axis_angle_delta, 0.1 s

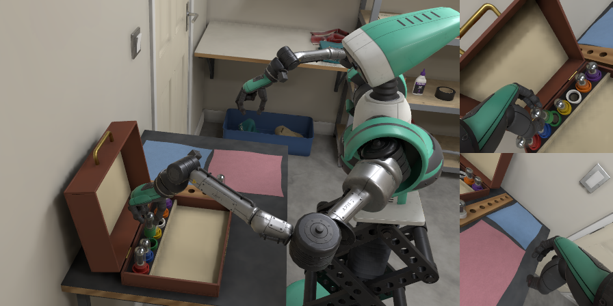R 427 -252 180, -1 0 -100, 99 14 -1, 36, tips 15 21 124, 24 72 125, 6 72 125, -10 40 66, -22 39 60. L 602 324 124, 0 -1 -100, -98 19 0, 19, tips 14 -28 124, 24 -63 125, 6 -62 125, -10 -43 56, -22 -42 50. Base. Camera 273 1226 931, 12 -84 -53, -98 -19 6

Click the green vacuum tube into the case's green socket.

right position: 0.0 0.0 0.0; gripper: 3.7; thumb: 0.0 0.0 0.0; index: 0.1 0.1 0.0; middle: 0.0 0.0 0.0; ring: 0.0 0.0 0.0; little: 0.1 0.0 0.0
left position: 0.0 -0.1 -1.1; rotation: 0.44 -0.89 -0.13 0.1; gripper: 0.4; thumb: 0.2 -2.5 -0.9; index: -0.2 1.2 -0.4; middle: 0.0 1.3 -0.6; ring: 0.0 0.0 0.0; little: 0.1 0.1 0.1
base: 0.0 0.0 0.0
